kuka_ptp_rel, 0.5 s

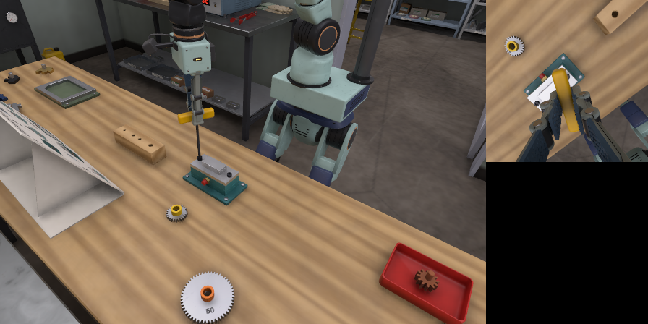R joints 22 21 18 99 -7 61 26, 505 -57 200, 0 0 -100, -45 -89 0, 17. Torso joints 370. Base. Camera 964 439 596, -62 -47 -63, -62 78 3

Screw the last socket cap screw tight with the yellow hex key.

PTP_REL {A1 -7.98, A2 -0.81, A3 -10.23, A4 0.41, A5 4.39, A6 -0.61, A7 60.04}
GRIP(0.3)
